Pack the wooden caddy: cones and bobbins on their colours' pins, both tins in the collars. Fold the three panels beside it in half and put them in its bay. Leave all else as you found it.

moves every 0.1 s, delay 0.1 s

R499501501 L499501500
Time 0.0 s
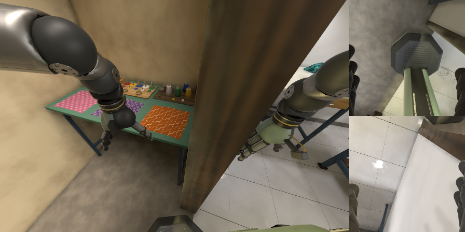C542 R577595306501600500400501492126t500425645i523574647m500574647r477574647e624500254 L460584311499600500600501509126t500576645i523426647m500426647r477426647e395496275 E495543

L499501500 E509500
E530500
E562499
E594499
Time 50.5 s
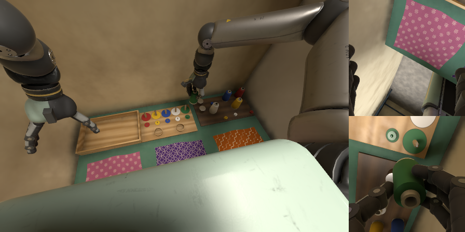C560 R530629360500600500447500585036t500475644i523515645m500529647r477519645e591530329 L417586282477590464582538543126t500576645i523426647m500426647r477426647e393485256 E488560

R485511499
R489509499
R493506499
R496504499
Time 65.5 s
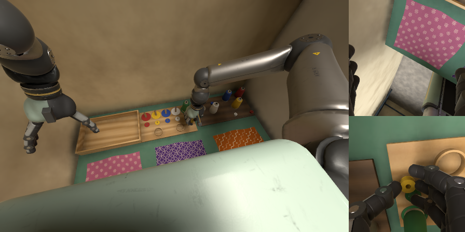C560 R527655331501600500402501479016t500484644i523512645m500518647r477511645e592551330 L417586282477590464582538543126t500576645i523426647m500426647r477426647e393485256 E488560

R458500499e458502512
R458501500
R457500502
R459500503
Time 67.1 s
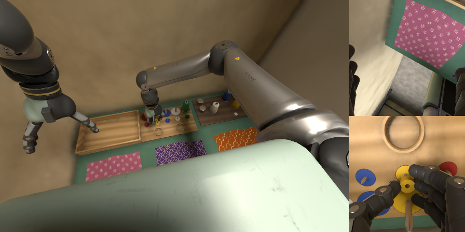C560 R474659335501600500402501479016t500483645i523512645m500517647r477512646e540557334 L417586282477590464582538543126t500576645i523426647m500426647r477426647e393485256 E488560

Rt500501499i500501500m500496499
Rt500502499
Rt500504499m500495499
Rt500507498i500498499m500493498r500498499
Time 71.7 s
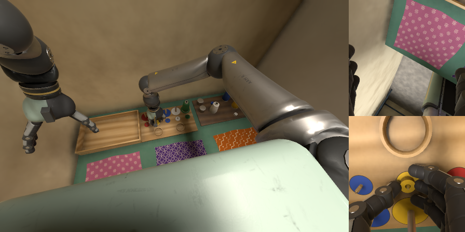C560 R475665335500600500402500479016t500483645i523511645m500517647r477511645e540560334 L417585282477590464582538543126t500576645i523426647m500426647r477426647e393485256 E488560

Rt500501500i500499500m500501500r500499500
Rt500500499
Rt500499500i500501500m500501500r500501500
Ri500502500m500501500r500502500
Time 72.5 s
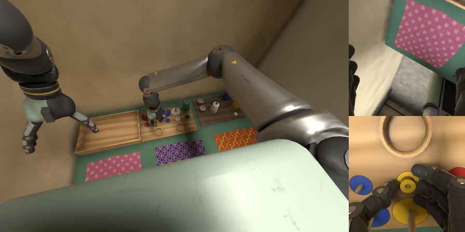C560 R475665335501600500402501479026t500479645i523517646m500523647r477517646e540560334 L417585282477590464582538543126t500576645i523426647m500426647r477426647e393485256 E488560

Rt500493500m500505500
Rr500502500
R500500499t500501500m500499500
R501496499t500501500m500499500
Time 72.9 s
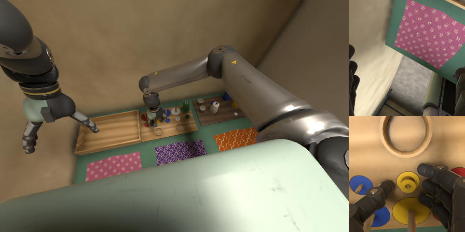C560 R475665335501600500402501479039t500471645i523522646m500528647r477522646e540560334 L417585282477590464582538543126t500576645i523426647m500426647r477426647e393485256 E488560

R501491499t500505499i500498500m500498500r500498500
R501484500t500507498i500496499m500496499r500496499
R500477499t500508498
R500469499t500501500i500503500m500501500r500502500
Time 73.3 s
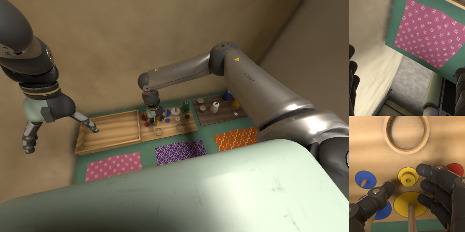C560 R475660335500600500402500479031t500476644i523520646m500525646r477520646e541558335 L417585282477590464582538543126t500576645i523426647m500426647r477426647e393485256 E488560

R502464500t500490501i500512501m500509501r500512501e505469502 Le501499500
R508460501500500501500t500483502i500517501m500513501r500517501e510457502
R516462503e515455500
R528474506e527470501
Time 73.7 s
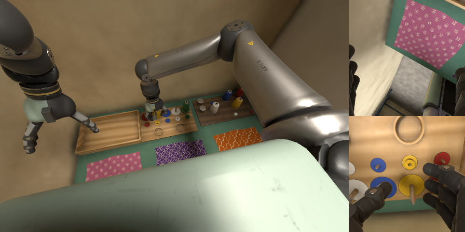C560 R478644336500600501402500479048t500468645i523532647m500533647r477532647e544546336 L417586282477590464582538543126t500576645i523426647m500426647r477426647e393485256 E488560

R540486508e536484501
R544495510
R545499510
R545500510
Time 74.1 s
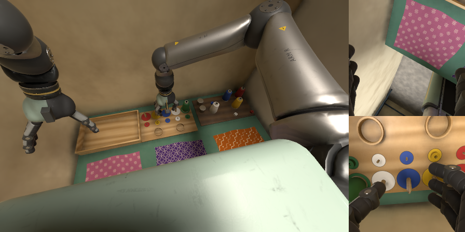C560 R494638340499600500402499479057t500462645i523536647m500537647r477536647e559536336 L417585282477590464582538543126t500576645i523426647m500426647r477426647e393485256 E488560

R544501510
R545501510e539495492
R545500510
R545500510
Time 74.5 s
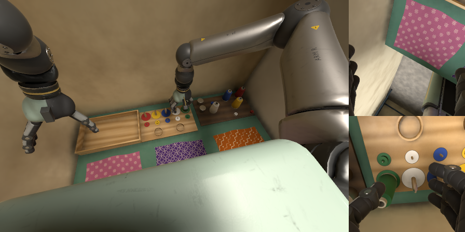C560 R514637345499600500402499479057t500462645i523537647m500537647r477536647e577535334 L417585282477590464582538543126t500576645i523426647m500426647r477426647e393484255 E488560

R545500510
R545500510
R545501510e534497484
R545501510e533502483
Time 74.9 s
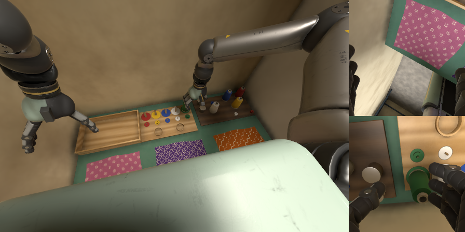C560 R534637349499600500402499479057t500462645i523537647m500537647r477536647e594535328 L417585282477590464582538543126t500576645i523426647m500426647r477426647e393484255 E488560

R544500510
R545500509
R545500510
R545500510501500499500
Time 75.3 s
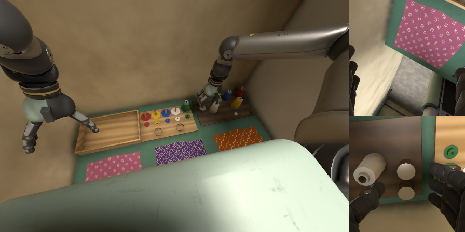C560 R553637354499600500402499479057t500462645i523537647m500537647r477536647e609536320 L417585282477590464582538543126t500576645i523426647m500426647r477426647e393484256 E488560

R545500510
R544500510e518499483
R545500510
R544500510
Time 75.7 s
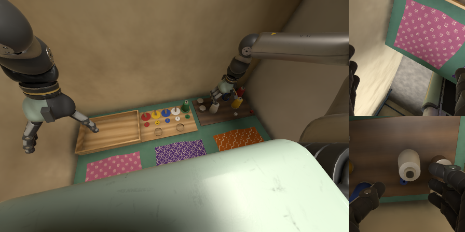C560 R573637359500600500402500479057t500462645i523537647m500537647r477536647e619537311 L417585282477590464582538543126t500576645i523426647m500426647r477426647e393485256 E488560

R543501509
R544500509
R544500510
R541501509
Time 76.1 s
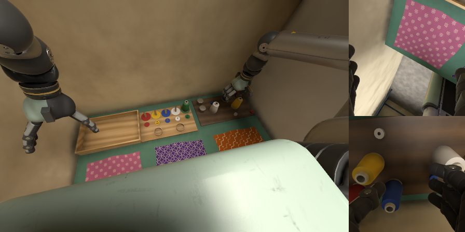C560 R592637363499600500402499479057t500462645i523537647m500537647r477536647e625539304 L417585282477590464582538543126t500576645i523426647m500426647r477426647e393485256 E488560

R535504507
R529507506
R521508504e500499500
R513507502
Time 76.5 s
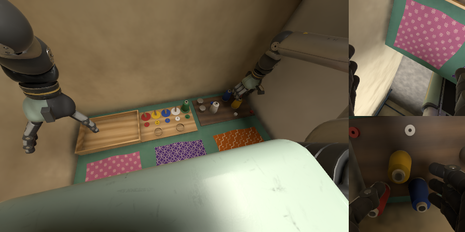C560 R607639367499600500402499479057t500462645i523537647m500537647r477536647e628541302 L417585282477590464582538543126t500576645i523426647m500426647r477426647e393485256 E488560

R507504501
hold
R500501499
hold
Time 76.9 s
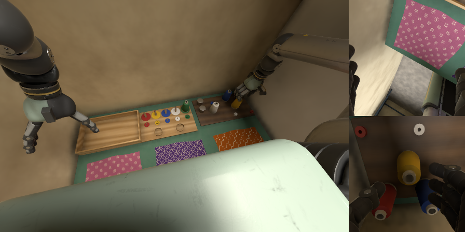C560 R610641367500600500402500479057t500462645i523537647m500537647r477536647e628541302 L417585282477590464582538543126t500576645i523426647m500426647r477426647e393485256 E488560

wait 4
R499500498
hold
R499500499
hold
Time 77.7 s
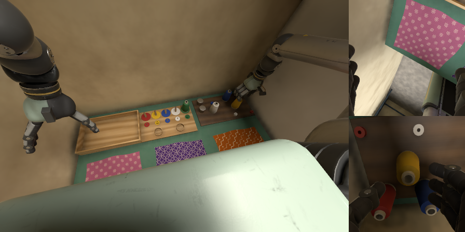C560 R609641367500600500402500479057t500462645i523537647m500537647r477536647e628541302 L417585282477590464582538543126t500576645i523426647m500426647r477426647e393485256 E488560

hold
R500502499
R500504500
R500507500
R499511500
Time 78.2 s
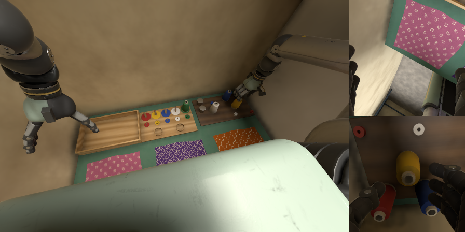C560 R609642367500600500402500479057t500462645i523537647m500537647r477536647e627541302 L417585282477590464582538543126t500576645i523426647m500426647r477426647e393485256 E488560

R499515500e499509503
R500519500e499511503
R501519499
R500517499
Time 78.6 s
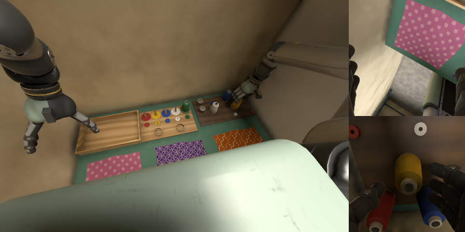C560 R609649368500600500402500479057t500462645i523537647m500537647r477536647e627545304 L417586282477590464582538543126t500576645i523426647m500426647r477426647e393485256 E488560

R500512500
R500509499e500507501
R499505499e500508499
hold
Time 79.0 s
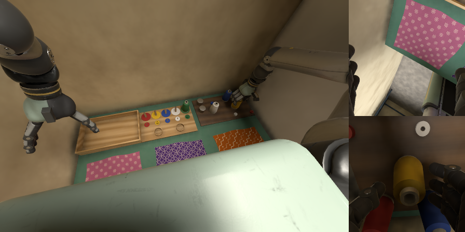C560 R609654368500600500402500479057t500462645i523537647m500537647r477536647e626548305 L417586282477590464582538543126t500576645i523426647m500426647r477426647e393485256 E488560

hold
hold
Rt500502500i500498500m500498500r500498500
R500500499t500506500i500494500m500494500r500494500
Rt500509500i500491500m500491500r500491500
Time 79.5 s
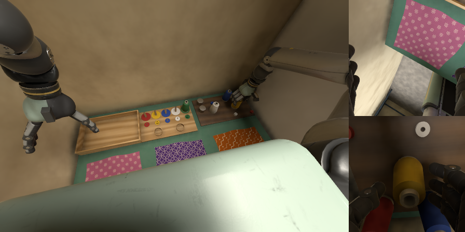C560 R609654368500600500402500479056t500462645i523536647m500536647r477536647e626548304 L417585282477590464582538543126t500576645i523426647m500426647r477426647e393485256 E488560

Rt500511500i500489500m500489500r500489500
Ri500493500r500493500
Rt500504498i500499499m500499499r500499499
Rt500508497i500499499m500497498r500499499
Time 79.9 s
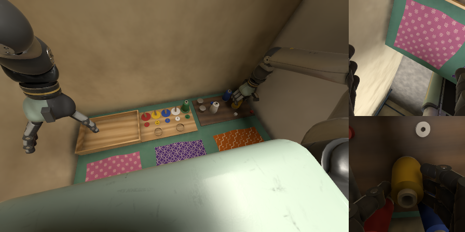C560 R609654368500600500402500479039t500471646i523526647m500528647r477526647e626548304 L417585282477590464582538543126t500576645i523426647m500426647r477426647e393485256 E488560

Rt500513495i500496498m500493497r500496498
Rm500491498
Rt500512497i500493499m500487498r500493499
Rm500485497
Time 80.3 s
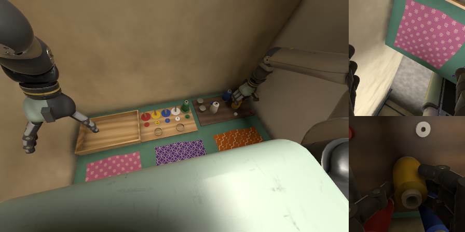C560 R609654368500600500402500479037t500476643i523523645m500530647r477522645e626548304 L417585282477590464582538543126t500576645i523426647m500426647r477426647e393485256 E488560

Rm500483497
Rt500512497i500496499m500483496r500497500
Ri500496499m500483496
Ri500496499
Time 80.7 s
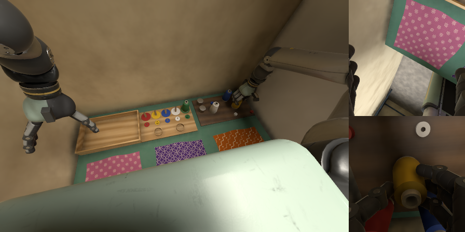C560 R609654368500600500402500479036t500476644i523520645m500529647r477518645e626548304 L417585282477590464582538543126t500576645i523426647m500426647r477426647e393485256 E488560

Rt500513496m500483496
R500497499
R500494499
R499489499
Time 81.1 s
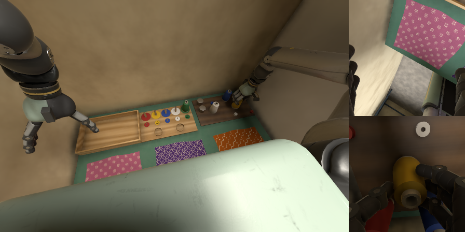C560 R609653368500600500402500479036t500476644i523520645m500529647r477517645e626548304 L417585282477590464582538543126t500576645i523426647m500426647r477426647e393485256 E488560

R499485498500499499500
R499480499
R500476499
R499471499
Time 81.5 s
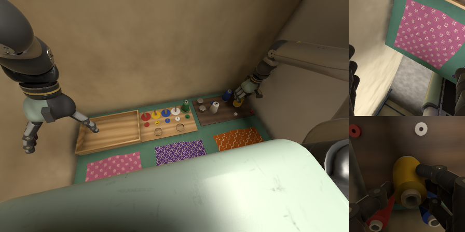C560 R609646368500600500402500478036t500476644i523520645m500529647r477517645e627546303 L417585282477590464582538543126t500576645i523426647m500426647r477426647e393485256 E488560

R497468498
R491466497
R481467496
R469476495e495483504
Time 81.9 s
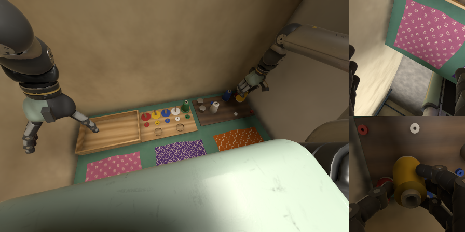C560 R607631367500600500402500479036t500476644i523520645m500529647r477517645e629543300 L417585282477590464582538543126t500576645i523426647m500426647r477426647e393485256 E488560

R460487494e491484509
R455495493e489489512
R455500492
R455501493t500513497i500495499m500482496r500498500
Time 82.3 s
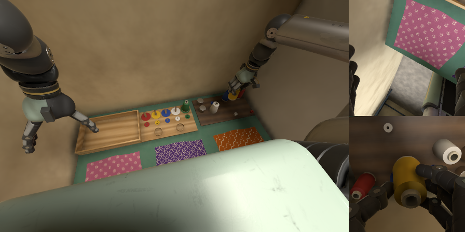C560 R589626365501600500402501478036t500476644i523520645m500529647r477517645e626537304 L417585282477590464582538543126t500576645i523426647m500426647r477426647e393484256 E488560

R454501493e483491517
R455500492e481487517
R455500492e480490517
R455500492e478494518
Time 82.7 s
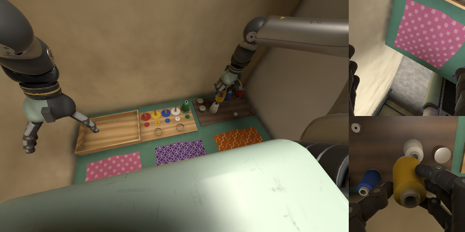C560 R569626362501600500402501479036t500475645i523519645m500529647r477516645e618533311 L417585282477590464582538543126t500576645i523426647m500426647r477426647e393485256 E488560

R455500493e477495518
R455500493e474495519
R454501492e472497519
R455501492e471497518
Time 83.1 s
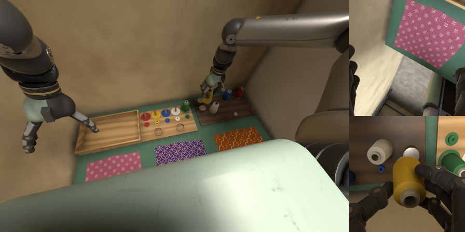C560 R550626359501600500402501479036t500475645i523519645m500529647r477516645e607531319 L417585282477590464582538543126t500576645i523426647m500426647r477426647e393485256 E488560

R455501492e470498517
R456500493e466496516
R456500493e464488513
R456500493e462489512
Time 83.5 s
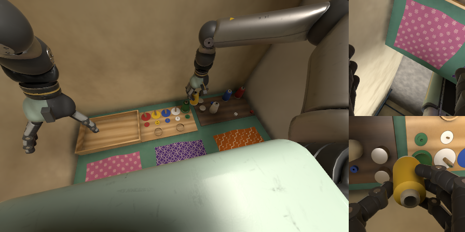C560 R530627356501600501402501479036t500475645i523519645m500529647r477516645e593530327 L417585282477590464582538542126t500576645i523426647m500426647r477426647e393484256 E488560

R455500492e462494511
R455501492
R456501493
R455500493500500501500
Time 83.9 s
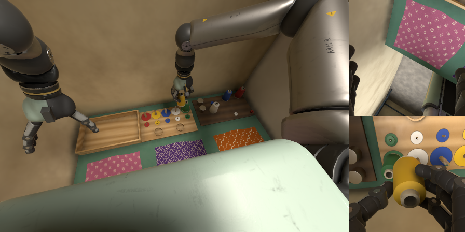C560 R510627354501600501402501479036t500475645i523519645m500529647r477516645e576527332 L417585282477590464582538543126t500576645i523426647m500426647r477426647e393484256 E488560

R456501492
R457502493
R460504493e462503501
R465506495e464502499
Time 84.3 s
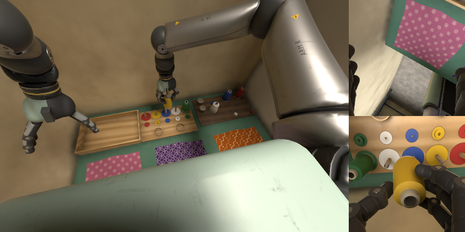C560 R491627351501600500402501479036t500475645i523519645m500529647r477516645e559529335 L417585282477590464582538543126t500576645i523426647m500426647r477426647e393484256 E488560

R470509496
R474511497
R479510498
R485508498
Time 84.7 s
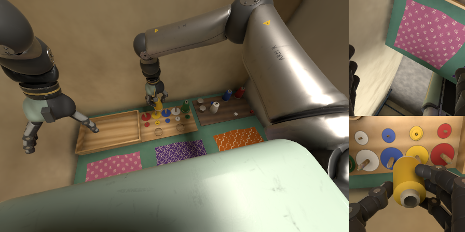C560 R478631350501600500402501479036t500475645i523519645m500529647r477516645e545532334 L417585282477590464582538543126t500576645i523426647m500426647r477426647e393485256 E488560

R488508498
R492506499
R496503499
R498501499
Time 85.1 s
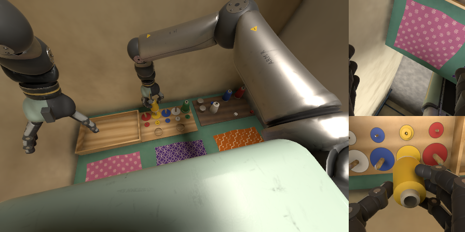C560 R473634349501600501402501479036t500475645i523519645m500529647r477516645e539534333 L417585282477590464582538543126t500576645i523426647m500426647r477426647e393485256 E488560

hold
hold
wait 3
R503501499
hold
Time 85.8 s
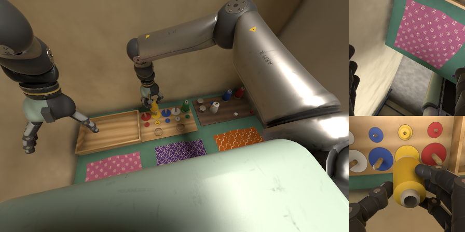C560 R472634349500600501402501479036t500475645i523519645m500529647r477516645e538535333 L417585282477590464582538543126t500576645i523426647m500426647r477426647e393485256 E488560

hold
hold
R501500500
R501501501500500502500
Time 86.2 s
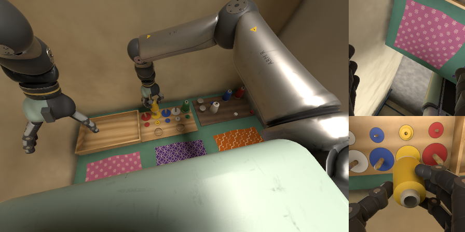C560 R473634349500600501402501479036t500475645i523519645m500529647r477516645e539535333 L417585282477590464582538543126t500576645i523426647m500426647r477426647e393485256 E488560

R501502502500500504500
R501503501
R502504500
R501505499
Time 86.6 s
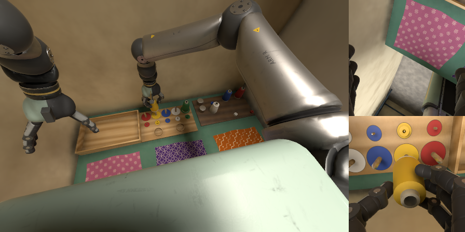C560 R473635350497600501402497479036t500475645i523519645m500529647r477516645e541535334 L417585282477590464582538543126t500576645i523426647m500426647r477426647e393485256 E488560

R500506499
R500506499
R501506499i500495498m500482495r500499499
R501505499
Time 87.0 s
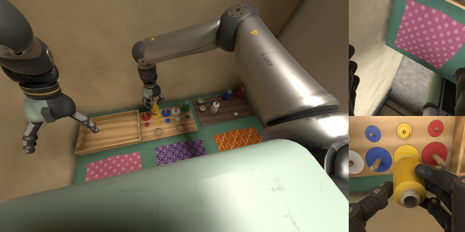C560 R473638350497600500402497479036t500475645i523519645m500529647r477516645e541537334 L417585282477590464582538543126t500576645i523426647m500426647r477426647e393485256 E488560

R501506499
R501506499
R501506499
R501506499
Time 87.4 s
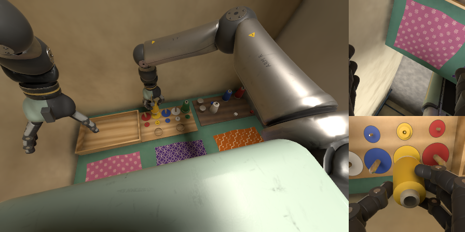C560 R473640350497600501402497478036t500475645i523519645m500529647r477516644e541538334 L417585282477590464582538543126t500576645i523426647m500426647r477426647e393485256 E488560

R501506499
R501506499
R500506499
R500506499
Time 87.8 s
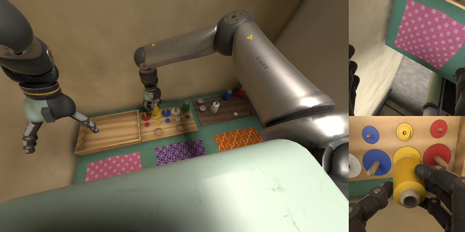C560 R473643350497600500402497478036t500475645i523519645m500529647r477516644e541540335 L417585282477590464582538543126t500576645i523426647m500426647r477426647e393485256 E488560

R501506499
R501506499
R501506500
R501505500
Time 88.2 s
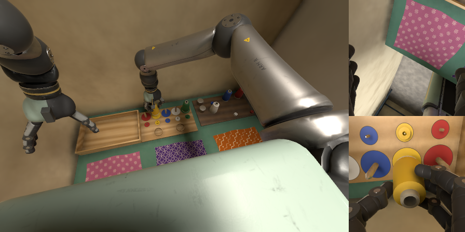C560 R473645350497600500402497478036t500475645i523519645m500529647r477516644e540542335 L417585282477590464582538543126t500576645i523426647m500426647r477426647e393485256 E488560

R501505499
R500506499
R500506499e496500499
R501506499
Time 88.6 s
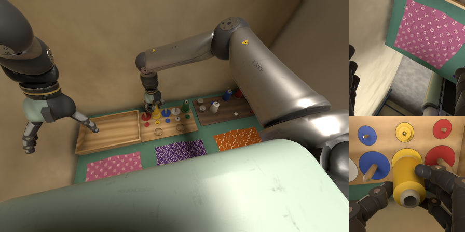C560 R473648350497600501402497479036t500475645i523519645m500529647r477516644e540543335 L417585282477590464582538543126t500576645i523426647m500426647r477426647e393485256 E488560

R501506499
R501506499
R500506499
R500506499
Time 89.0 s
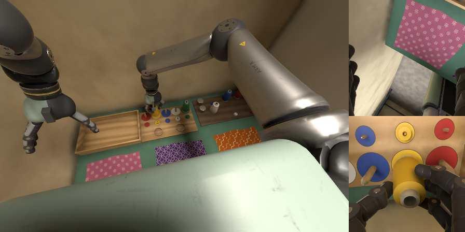C560 R473650350497600501402497479036t500475645i523519645m500529647r477516644e539544334 L417586282477590464582538543126t500576645i523426647m500426647r477426647e393485256 E488560

R501505499
R501504499
R501503499
R501503499
